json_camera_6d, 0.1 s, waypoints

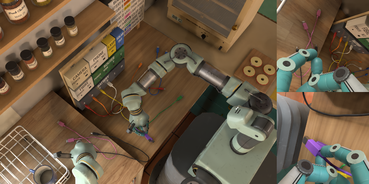R 30 201 1320, 26 75 61, -52 -42 74, 14, tips 0 29 102, 8 0 144, -9 1 144. L -223 204 1051, -29 -18 94, -32 -91 -27, 23, tips 0 -28 100, 19 -8 151, 7 -7 143. Base. Camera 1333, 2 -45 -89
{"right": {"position": [0.030, 0.201, 1.320], "rotation": [-0.814, 0.509, -0.279, -0.519, -0.424, 0.742], "gripper": 0.014, "thumb": [0.000, 0.029, 0.102], "index": [0.008, 0.000, 0.144], "middle": [-0.009, 0.001, 0.144]}, "left": {"position": [-0.223, 0.204, 1.051], "rotation": [-0.903, 0.376, -0.207, -0.317, -0.910, -0.267], "gripper": 0.023, "thumb": [0.000, -0.028, 0.100], "index": [0.019, -0.008, 0.151], "middle": [0.007, -0.007, 0.143]}, "base": [0.000, 0.000, 0.000]}

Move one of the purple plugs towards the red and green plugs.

{"right": {"position": [0.089, 0.171, 1.336], "rotation": [-0.611, 0.703, -0.365, -0.684, -0.235, 0.691], "gripper": 0.011, "thumb": [0.000, 0.028, 0.101], "index": [-0.006, -0.002, 0.136], "middle": [0.007, -0.001, 0.135]}, "left": {"position": [-0.223, 0.204, 1.050], "rotation": [-0.907, 0.370, -0.201, -0.311, -0.911, -0.272], "gripper": 0.023, "thumb": [0.000, -0.028, 0.100], "index": [0.016, -0.008, 0.150], "middle": [0.010, -0.006, 0.141]}, "base": [0.000, 0.000, 0.000]}
